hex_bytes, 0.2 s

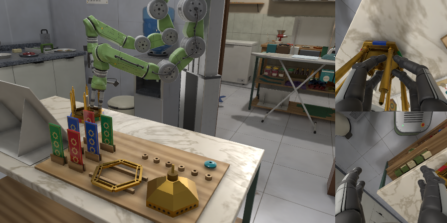R -431 314 1536, 0 100 0, 43 0 -90, 126, tips 18 -74 147, 18 74 147, -18 74 147, -18 -74 147. L -332 416 1164, -20 98 3, 22 8 -97, 13, tips 18 12 145, 18 -18 147, -18 -8 146, -18 9 145. Base. Camera 1315, 1 35 94, 100 -3 0

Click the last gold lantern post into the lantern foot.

8008008008008008000008008008008008008008008008008008008007A77D6641800800800C8580082D8098007DA8038007A080680084580A800800800
